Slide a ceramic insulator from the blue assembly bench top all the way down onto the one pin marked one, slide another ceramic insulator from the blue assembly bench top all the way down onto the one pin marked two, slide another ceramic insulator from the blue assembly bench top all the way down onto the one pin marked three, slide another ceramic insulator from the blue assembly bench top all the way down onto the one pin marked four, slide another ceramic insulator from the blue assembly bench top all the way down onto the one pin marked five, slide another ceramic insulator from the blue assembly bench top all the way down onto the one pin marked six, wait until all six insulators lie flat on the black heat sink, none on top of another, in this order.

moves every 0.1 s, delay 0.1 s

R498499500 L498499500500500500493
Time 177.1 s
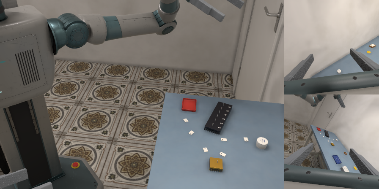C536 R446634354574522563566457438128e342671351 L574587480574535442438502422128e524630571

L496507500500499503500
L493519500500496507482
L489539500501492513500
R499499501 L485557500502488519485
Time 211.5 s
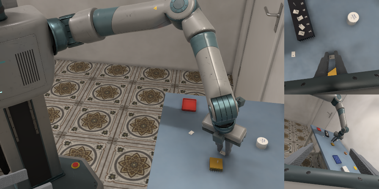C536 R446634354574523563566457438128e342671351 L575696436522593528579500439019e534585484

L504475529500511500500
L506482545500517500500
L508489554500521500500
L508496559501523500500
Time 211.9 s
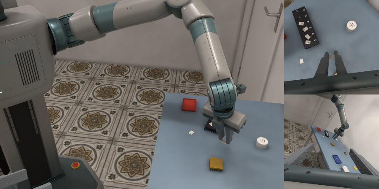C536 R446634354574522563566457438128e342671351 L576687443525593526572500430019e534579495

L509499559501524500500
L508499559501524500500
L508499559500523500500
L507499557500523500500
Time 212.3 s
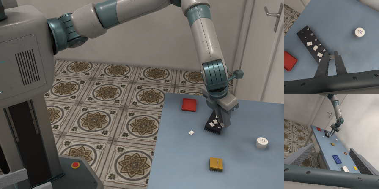C536 R446634354574522563566457438128e342671351 L579687464531593518549500413019e535579521

L507500554500522500500
L505501544501521499500
L504502534501518499500e489543557
L502502526501516499500e489546548
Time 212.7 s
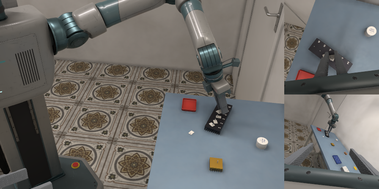C536 R446634354574522563566457438128e342671351 L582687482535594508524499403019e532588550

L501504520501514500500e490538536
L500505514500512500500e492524523
L500504509501508500500e495509512
hold
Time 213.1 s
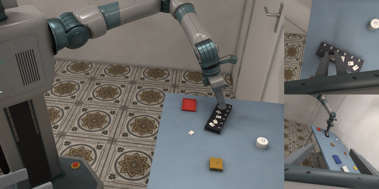C536 R446634354574523563566457438128e342671351 L583689490536593502506500400019e528603564

hold
hold
hold
L498498501
hold
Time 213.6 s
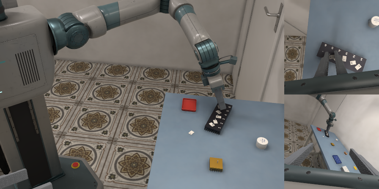C536 R446634354574523563566457438128e342671351 L583689490536593501503500400019e528603565

L501499502
L506499503
L509499504499500499500
L506500503
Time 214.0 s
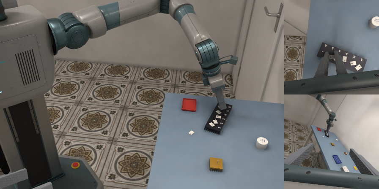C536 R446634354574523563566457438128e342671351 L584690491536593502503501400019e528603565

hold
L499501502
L498502501
L498503501
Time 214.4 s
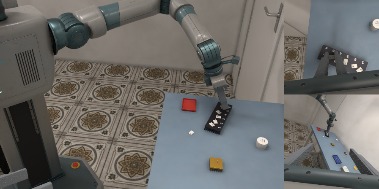C536 R446634354574523563566457438128e342671351 L586690491536593501503500400019e528604566

L498502501
hold
hold
hold
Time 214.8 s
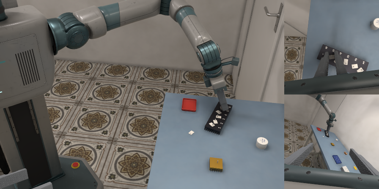C536 R446634354574523563566457438128e342671351 L586691491536593501503500400019e528605565

hold
hold
L498498502
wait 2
L498498502
hold
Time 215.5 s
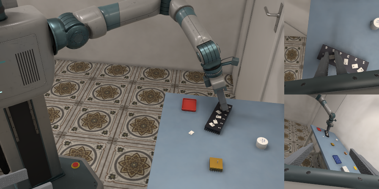C536 R446634354574523563566457438128e342671351 L586691491536593501503500400019e528605566

hold
hold
L498501502
L498504502
L498505502
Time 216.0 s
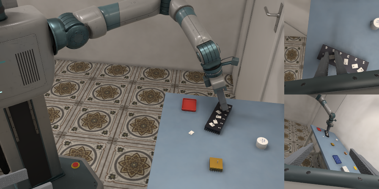C536 R446634354574523563566457438128e342671351 L586691491536593501503500400019e528605566

L498504501500500500514
L498501501500500500508
hold
hold
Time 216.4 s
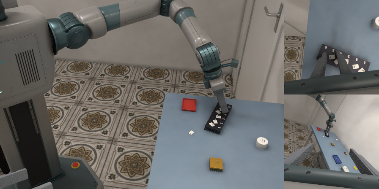C536 R446634354574523563566457438128e342671351 L586693491536593501503500400027e528606566

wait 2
L498491502
L497484500500501500500
L490479493500505500500
L480481485500510500500
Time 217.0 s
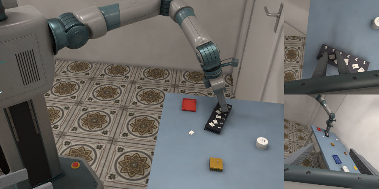C536 R446634354574523563566457438128e342671351 L586692491536593501503500400027e528605566

L469488476500516500500
L462493470500519501500
L458497466500521501500
L457498465500522501500
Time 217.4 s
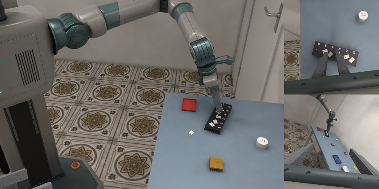C536 R446634354574523563566457438128e342671351 L577687484536593496487500401027e528602565

L457498464500522501500
L457499465500522501500
L459502466500521501500
L462506468499522501500
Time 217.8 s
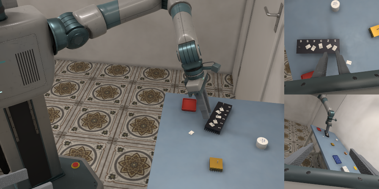C536 R446634354574523563566457438128e342671351 L563687472533594488462501407027e529596560

L469511474499522501500
L477515481499521501500
L485515489500517501500
L492512494500513501500e503505496
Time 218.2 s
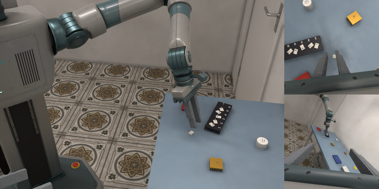C536 R446634354574523563566457438128e342671351 L552690462528594480440501420027e531591553

L497507498500508500500e502506499
L498503500e501505501
L499500501499501500500e500499500
Le500498499
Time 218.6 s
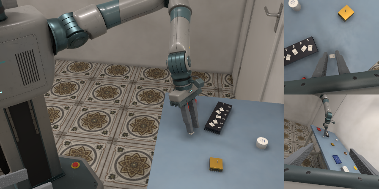C536 R446634354574523563566457438128e342671351 L550694460525594477431501428027e532593553

L499498500
hold
L499499500
L499504501
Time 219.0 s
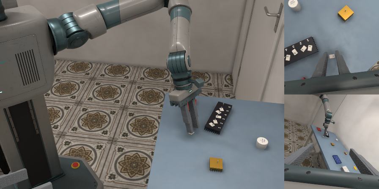C536 R446634354574523563566457438128e342671351 L550694460525594476431500428027e532593553

L500508501
L500510501
L500508500
L499506500
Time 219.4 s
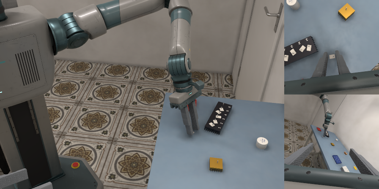C536 R446634354574523563566457438128e342671351 L551697460524594476431500428027e532593552

L499503500
hold
hold
hold
L499499501500500500473
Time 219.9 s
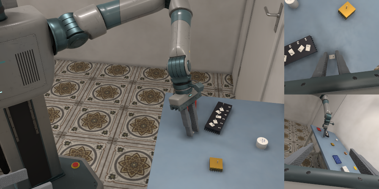C536 R446634354574523563566457438128e342671351 L551698460525594476431500428027e533594551

hold
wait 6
L499500500
hold
hold
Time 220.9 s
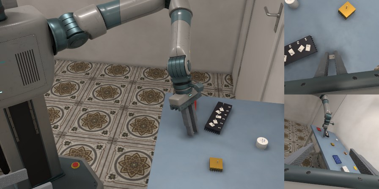C536 R446634354574523563566457438128e342671351 L551699460525594476431500428019e533594551

L500500500
hold
hold
L499493500
L500486501500499500500
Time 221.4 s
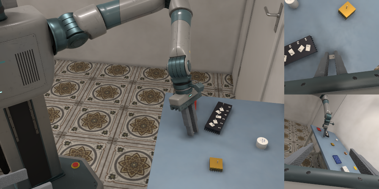C536 R446634354574523563566457438128e342671351 L551699460524594476431500428019e533593550

L504475505500495500500e496498509
L509469512500490500500
L520471524500484500500
L529479535500481500500e489530534
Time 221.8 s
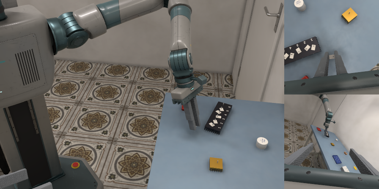C536 R446634354574522563566457438128e342671351 L553691462526594478436499423019e531594555

L532489537501482500500e490537532
L529495534501484500500e492520521
L527498532501485499500e493491510
L529498536501484499500e493473504
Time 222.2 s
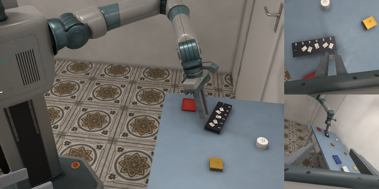C536 R446634354574523563566457438128e342671351 L563687473529594483453499412019e528605566

L533498542501482499500
L537499545501480500500
L538499545500479500500
L533501540500478500500
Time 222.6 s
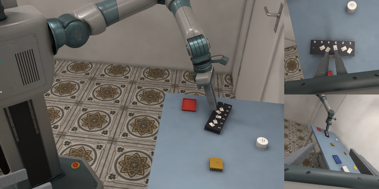C536 R446634354574522563566457438128e342671351 L575687487532594491473500404019e525594568

L528502534501478499500
L519504525501481499500
L512505517501486499500
L506504509500492499500
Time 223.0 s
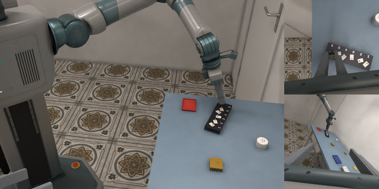C536 R446634354574523563566457438128e342671351 L585688498534594499497500400019e524592568

L502502505
hold
hold
L498498500500500500500
L499498500
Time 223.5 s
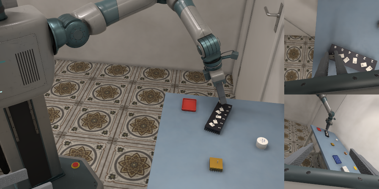C536 R446634354574523563566457438128e342671351 L586690500534594501502500400019e524593568

L503499501
L508499502
L508500502
L505500501
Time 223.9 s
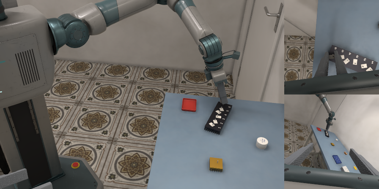C536 R446634354574523563566457438128e342671351 L588690500534594501502500400019e524594568

L501501500
L499501500
L499502501
L499502501
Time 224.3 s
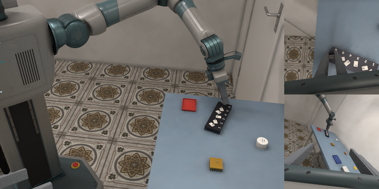C536 R446634354574523563566457438128e342671351 L589691500534594501502500400019e525596568

L499502501
hold
hold
hold
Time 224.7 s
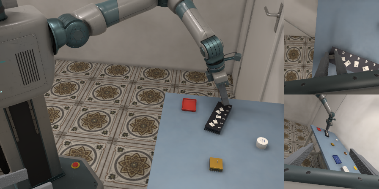C536 R446634354574523563566457438128e342671351 L589692500534594501502500400019e525597568

L498501500
L498504500
L498505500
L499504501500500500515
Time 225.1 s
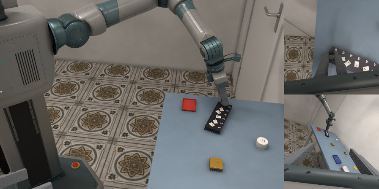C536 R446634354574523563566457438128e342671351 L589693500534594501502500400019e525597568

L499501501500500500508
hold
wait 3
L499496501
L498491501
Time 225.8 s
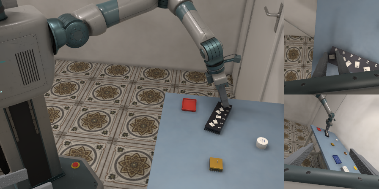C536 R446634354574523563566457438128e342671351 L589693500534594501502500400027e525598568

L499484500
L498478500500500500540
L498468501500500500540
L495459504500500500538
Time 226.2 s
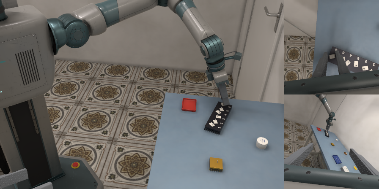C536 R446634354574523563566457438128e342671351 L589690500534594501502500400032e525595568

L488454513
L480456522
L475469529
L474484531
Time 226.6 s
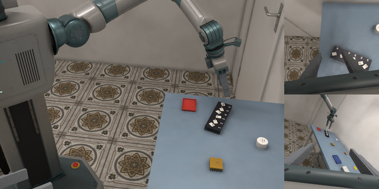C536 R446634354574523563566457438128e342671351 L586676503534594501502500400070e519582570

L478495526
L484499519
L490500510
hold
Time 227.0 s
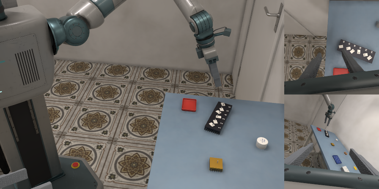C536 R446634354574523563566457438128e342671351 L579672512534594500502500400070e511572575

L497499501
hold
hold
hold
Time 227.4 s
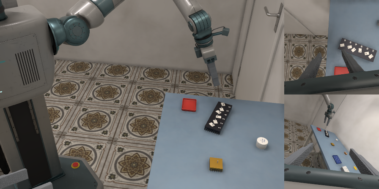C536 R446634354574523563566457438128e342671351 L578672514534594501502500400070e510572576

hold
L499498500
hold
hold
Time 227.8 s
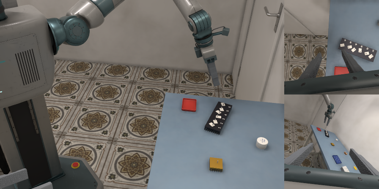C536 R446634354574523563566457438128e342671351 L578672514534594501502500400070e510572576

hold
hold
hold
hold
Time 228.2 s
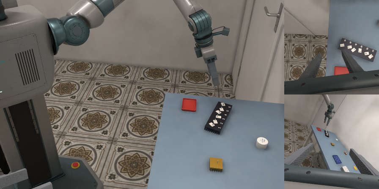C536 R446634354574523563566457438128e342671351 L578672513534594501502500400070e510572576

hold
hold
hold
hold
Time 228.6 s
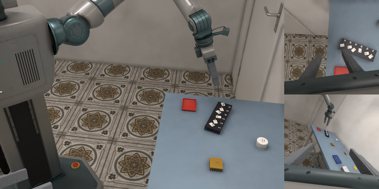C536 R446634354574523563566457438128e342671351 L578672513534594501502500400070e510572576

hold
hold
hold
hold
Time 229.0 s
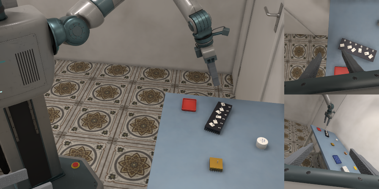C536 R446634354574523563566457438128e342671351 L578672513534594501502500400070e510572576

hold
hold
hold
hold
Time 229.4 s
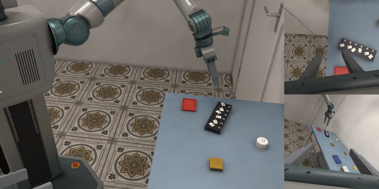C536 R446634354574523563566457438128e342671351 L578672513534594501502500400070e510572576

hold
hold
hold
hold
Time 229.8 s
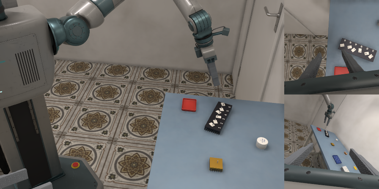C536 R446634354574523563566457438128e342671351 L578672513534594501502500400070e510572576

hold
hold
hold
hold
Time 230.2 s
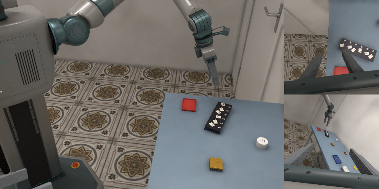C536 R446634354574523563566457438128e342671351 L578672513534594501502500400070e510572576

done
